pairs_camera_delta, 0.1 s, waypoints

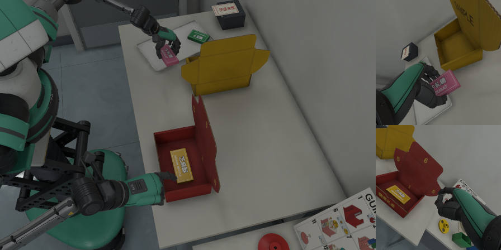R -87 181 849, 19 46 87, 90 -44 4, 0, tips 32 78 95, 29 110 121, 5 40 64, -10 37 59, -22 38 55. L -84 -292 1313, -8 59 81, -89 32 -32, 50, tips 15 -16 124, 21 -80 125, 4 -81 126, -13 -81 121, -27 -77 109. Base. Camera 1842, 0 -54 -84

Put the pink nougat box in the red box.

R: position x=+0 y=+0 z=+0 rotation rx=-0.1 ry=+0.3 rz=+0.4 thumb thumb_x=+0 thumb_y=+0 thumb_z=+0 index index_x=+0 index_y=+0 index_z=+0 middle middle_x=+0 middle_y=-1 middle_z=+0 ring ring_x=+0 ring_y=+0 ring_z=+0 little little_x=+1 little_y=+0 little_z=+0 | L: position x=-4 y=+24 z=-22 rotation rx=+0.9 ry=+0.2 rz=-1.7 grip=-14 thumb thumb_x=+1 thumb_y=-11 thumb_z=-2 index index_x=-1 index_y=+5 index_z=+0 middle middle_x=+0 middle_y=+4 middle_z=+0 ring ring_x=+0 ring_y=+1 ring_z=+0 little little_x=+0 little_y=-1 little_z=+0 | base forward=+0 left=+0 turn_left=+0.0
